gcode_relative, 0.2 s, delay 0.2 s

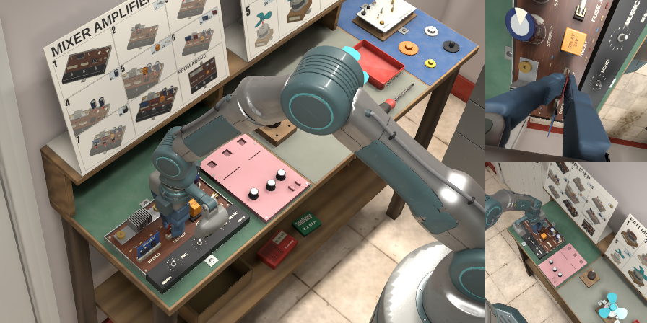R 594 160 25, -1 -1 -100, -100 6 1, 4. Base. Camera -42 876 1429, 36 -52 -77, -76 -64 8

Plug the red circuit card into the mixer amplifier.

G91 G1 X-0.5 Y-0.1 Z0.5 A-0.1 B-0.3 C0.0 S26.2
